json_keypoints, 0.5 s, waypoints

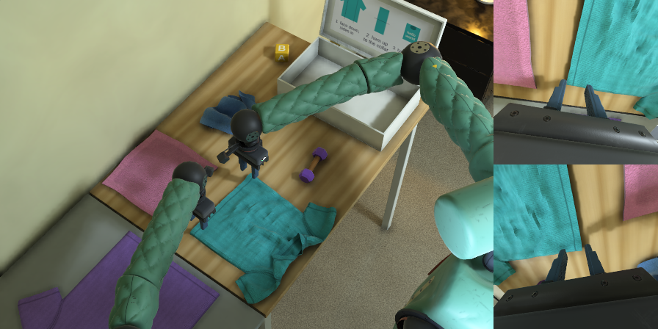R 781 -113 61, 0 0 -100, 100 0 0, 34. L 779 108 63, 0 0 -100, -100 0 0, 35. Base. Camera 0 697 1670, 41 -41 -81, -75 -66 -4
{"right": {"points": [780.5, -112.8, 181.4, 753.9, -112.7, 61.4, 807.6, -112.5, 61.5]}, "left": {"points": [779.2, 107.8, 182.9, 751.2, 107.5, 62.9, 806.7, 107.8, 62.8]}, "base": [0.0, 0.0, 0.000]}

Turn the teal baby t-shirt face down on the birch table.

{"right": {"points": [774.4, -114.1, 135.1, 747.6, -114.1, 15.0, 801.4, -113.9, 15.1]}, "left": {"points": [775.2, 109.4, 136.0, 747.2, 109.1, 16.1, 802.7, 109.4, 15.9]}}
